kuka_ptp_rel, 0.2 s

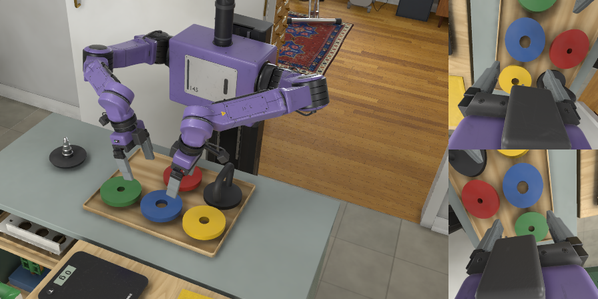R joints 101 13 93 65 -39 -105 -4, 572 21 145, -2 28 -96, 100 2 -1, 94. L joints 124 35 60 82 -26 -92 -19, 569 156 145, 2 -22 -98, -99 -11 0, 94. Torso joints 697. Base. Camera 1465 700 1040, -73 -34 -60, -46 88 6

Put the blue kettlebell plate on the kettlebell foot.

R: PTP_REL {A1 -3.59, A2 0.28, A3 -1.31, A4 1.33, A5 -4.40, A6 4.57, A7 -2.69}
L: PTP_REL {A1 -3.62, A2 0.75, A3 -0.76, A4 1.63, A5 -4.29, A6 4.94, A7 -2.63}
